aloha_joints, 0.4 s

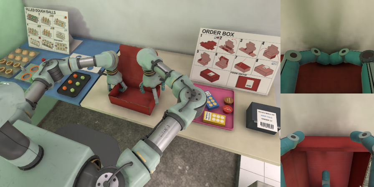R joints 93 27 -87 87 133 -126 -45, 547 -163 882, 0 -13 -99, -86 51 -7, 104, tips 0 -55 147, 47 27 146, -63 32 145. L joints 87 19 -88 80 121 -108 -56, 562 78 814, 1 -1 -100, 88 47 1, 7, tips 0 11 128, 6 1 128, -14 -10 127. Torso joints 250. Base. Camera -17 -370 1593, 58 30 -76, 37 -92 -8
[1.510, 0.334, -1.540, 1.399, 2.107, -1.892, -0.976, 0.05, 0.000, 0.011, 0.128, 0.006, 0.001, 0.128, -0.014, -0.010, 0.127, 1.626, 0.472, -1.520, 1.514, 2.319, -2.196, -0.788, 0.73, 0.000, -0.055, 0.147, 0.047, 0.027, 0.146, -0.063, 0.032, 0.145, 0.250, 0.000, 0.000, 0.000]

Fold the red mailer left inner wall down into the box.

[1.494, 0.331, -1.544, 1.389, 2.100, -1.888, -0.987, 0.00, 0.000, 0.001, 0.122, -0.011, 0.007, 0.115, 0.002, 0.002, 0.117, 1.659, 0.462, -1.424, 1.648, 2.356, -2.046, -0.591, 0.67, 0.000, -0.055, 0.147, 0.047, 0.027, 0.146, -0.048, 0.028, 0.146, 0.249, 0.000, 0.000, -0.001]
